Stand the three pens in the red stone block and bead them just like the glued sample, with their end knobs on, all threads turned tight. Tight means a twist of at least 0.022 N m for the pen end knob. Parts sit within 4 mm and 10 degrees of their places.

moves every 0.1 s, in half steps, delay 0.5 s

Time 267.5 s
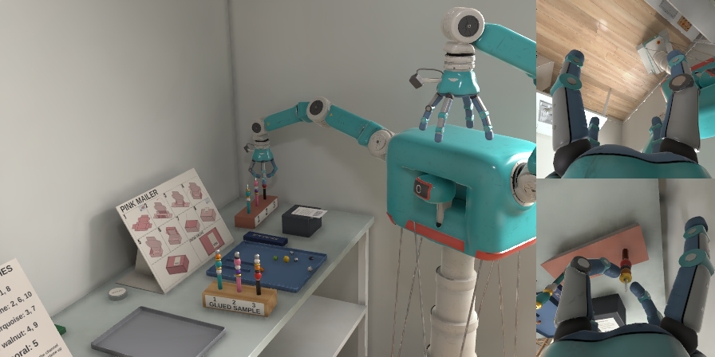C518 R485684827499600500600501504023t500482611i589500614m500518611r408500613e543612789 L594576558499600500424499565126t500573623i573500623m500427623r427500623e657558568

R509438478500490500500
R518458453498480499500
R528478423498468499500
R535492400500456500500
R540498385500444500500
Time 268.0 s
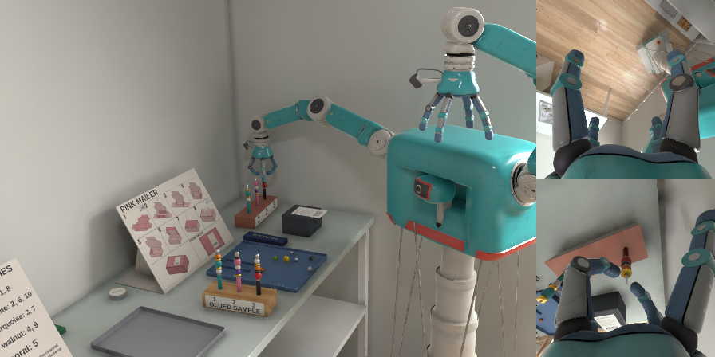C518 R484680827499600500600501504024t500482611i596500609m500518611r407500611e544610789 L594575558499600500424499565126t500573623i573500623m500427623r427500623e657558568

R543500377498436499500
R543500377498432499500
R541502381498430499500
R539508382499430497500
R539514382499432497500
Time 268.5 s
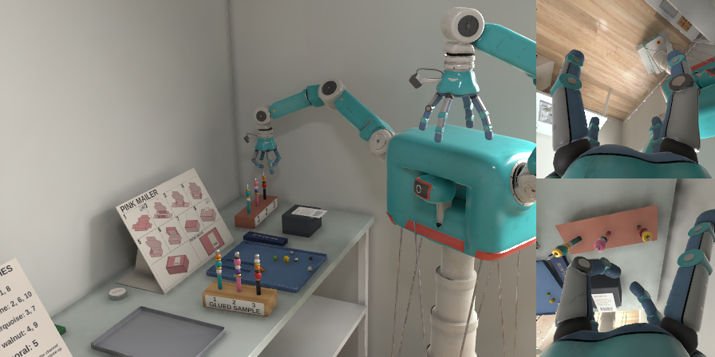C518 R490670812499600500596501528022t500482611i596500609m500518611r408500612e555594789 L594575558499600500424500565126t500573623i573500623m500427623r427500623e657558568

R541520383498432499500
R541528383498430499500e485516506
R540536385498430499500e468530508
R538544384498432499500
R540554385498434499500
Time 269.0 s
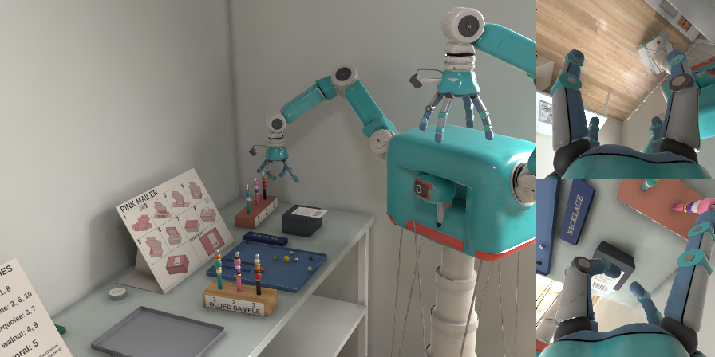C518 R500671779500600501561500579022t500482611i596500609m500518611r408500612e564584787 L594575558499600500424499565126t500573623i573500623m500427623r427500623e657558568

R539562387499436497500
R538568390498442499500
R538572392498452499500
R535574400498464499500
R532570409500474500500
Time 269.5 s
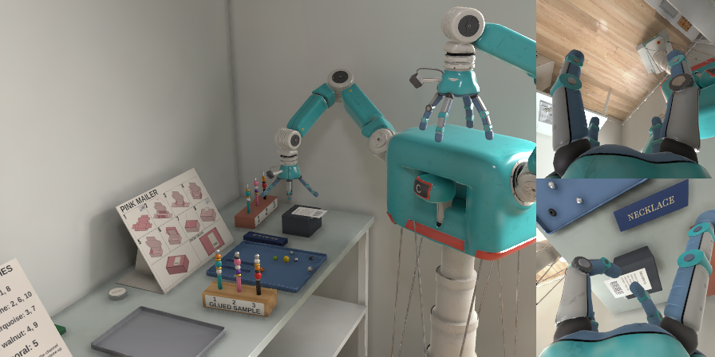C518 R510680747500600500500500600022t500482611i596500609m500518611r408500612e558590788 L594575558499600500424499565126t500573623i573500623m500427623r427500623e657558568

R525554430499482502500
R517534455499490502500
R509516478500496500500
hold
hold
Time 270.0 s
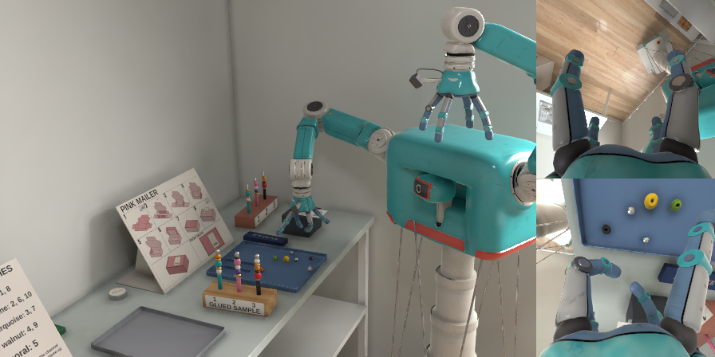C518 R520699718501600500453500588022t500482611i596500609m500518611r408500612e535618783 L594575558499600500424499565126t500573623i573500623m500427623r427500623e657558568

hold
hold
hold
hold
R502512501
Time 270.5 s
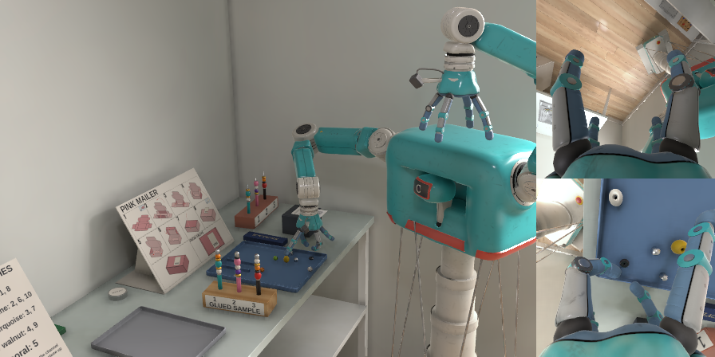C518 R524708707500600500445500584022t500482611i596500609m500518611r408500612e528633775 L594575558499600500424499565126t500573623i573500623m500427623r427500623e657558568

R504526499
R504538499e496522492
R502542501
R503534499
R502520501t500504500m500496500
Rm500495500
R502502501t500504500
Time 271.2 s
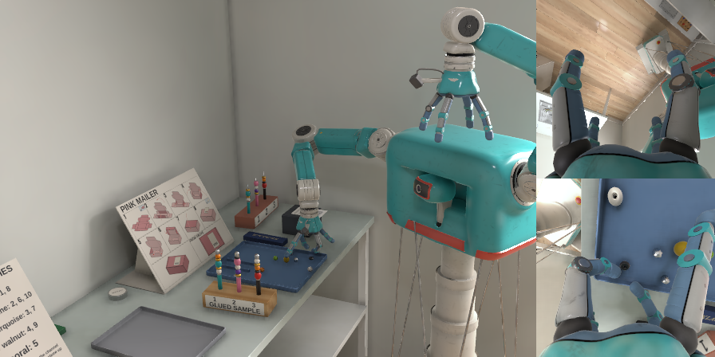C518 R524711706500600500445500584022t500482611i596500609m500518611r408500612e528635775 L594576558499600500424499565126t500573623i573500623m500427623r427500623e657558568

Rt500504500m500495500
Rt500499500m500500501
Rt500501499i499500500m500497498r497500497
Rt500502498i497500503m500496497r501500500
Ri495500504r502500502
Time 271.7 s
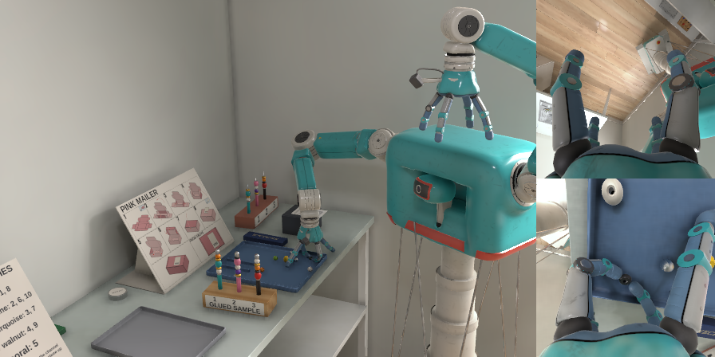C518 R524719706500600500445500584016t500485611i596500609m500515611r408500612e527639774 L594575558499600500424499565126t500573623i573500623m500427623r427500623e657558568

Ri494500505m500496498r503500502
Rr502500501
R501500503r502500501
R501498503i493500505m500497499r504500503
R501490503i494500504r506500504
